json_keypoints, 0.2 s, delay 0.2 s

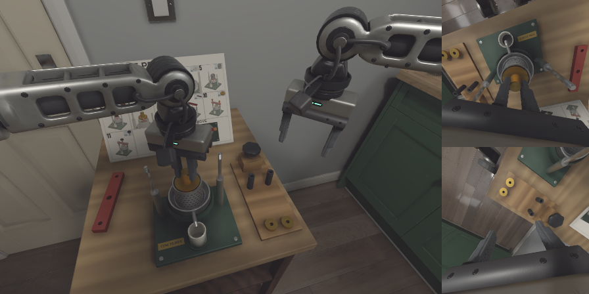R 400 -277 1017, 0 0 -100, 71 71 0, 78. L 430 -26 962, 0 0 -100, 50 87 0, 21. Base. Camera 120 -21 1316, 71 -19 -68, -26 -97 0
{"right": {"points": [400.2, -277.0, 1137.3, 365.4, -311.5, 1017.2, 435.1, -242.1, 1017.4]}, "left": {"points": [430.6, -26.0, 1082.1, 440.7, -8.5, 962.0, 420.0, -44.3, 962.1]}, "base": [0.0, 0.0, 0.000]}

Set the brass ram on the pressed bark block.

{"right": {"points": [400.0, -276.9, 1137.4, 365.3, -311.5, 1017.3, 434.9, -242.1, 1017.5]}, "left": {"points": [429.9, -25.8, 1071.3, 438.0, -12.0, 951.3, 421.6, -40.4, 951.4]}, "base": [-0.3, 0.0, 0.000]}
